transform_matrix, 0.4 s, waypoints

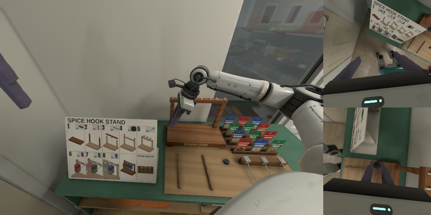R 481 -297 992, 20 28 -94, 82 -58 0, 26. L 414 151 1279, 0 0 -100, 0 -100 0, 128. Base. Head -30 36. Camera 146 -44 1385, 70 -41 -59, -50 -87 0
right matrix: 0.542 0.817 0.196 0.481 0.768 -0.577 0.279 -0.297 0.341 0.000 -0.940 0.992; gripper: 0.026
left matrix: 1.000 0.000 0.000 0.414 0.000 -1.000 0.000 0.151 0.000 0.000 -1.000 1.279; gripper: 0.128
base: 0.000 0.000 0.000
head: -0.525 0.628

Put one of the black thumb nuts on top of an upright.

right matrix: 0.521 0.831 0.193 0.572 0.781 -0.556 0.285 -0.323 0.344 0.002 -0.939 1.071; gripper: 0.015
head: -0.523 0.628
